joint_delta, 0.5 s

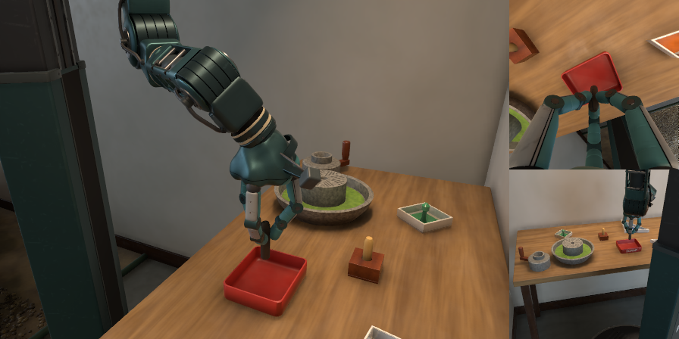R joints 70 2 87 38 -75 107, 255 -292 104, 0 1 -100, -100 5 0, 8, tips 0 -13 152, 10 6 151, -10 6 151. Torso joints 799. Base. Camera 161 -771 399, 15 92 -37, 99 -17 -1

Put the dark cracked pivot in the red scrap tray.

R503500470503538489528t500532477i465479467m536478465 B500500500
